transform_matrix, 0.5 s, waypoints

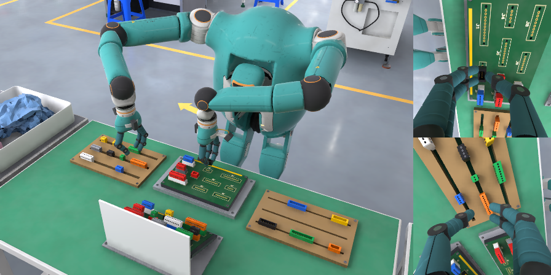R 484 -270 90, -5 0 -100, -93 35 5, 26, tips 0 -23 145, 12 21 147, -12 21 146. L 410 -23 81, -6 1 -100, 100 0 -6, 9, tips 0 13 145, 12 -14 147, -12 -13 147. Base. Camera 1302 399 880, -73 -35 -58, -44 90 2
right matrix: -0.353 -0.934 -0.051 0.484 -0.936 0.353 0.002 -0.270 0.016 0.049 -0.999 0.090; gripper: 0.026; thumb: 0.000 -0.023 0.145; index: 0.012 0.021 0.147; middle: -0.012 0.021 0.146
left matrix: 0.003 0.998 -0.065 0.410 1.000 -0.002 0.008 -0.023 0.008 -0.065 -0.998 0.081; gripper: 0.009; thumb: 0.000 0.013 0.145; index: 0.012 -0.014 0.147; middle: -0.012 -0.013 0.147
base: 0.000 0.000 0.000

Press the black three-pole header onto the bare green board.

right matrix: -0.472 -0.880 -0.046 0.480 -0.881 0.472 0.001 -0.325 0.021 0.041 -0.999 0.059
left matrix: 0.004 0.997 -0.072 0.409 1.000 -0.004 0.007 -0.026 0.007 -0.072 -0.997 0.060; gripper: 0.000; thumb: 0.000 -0.003 0.138; index: 0.012 -0.002 0.142; middle: -0.012 0.000 0.142
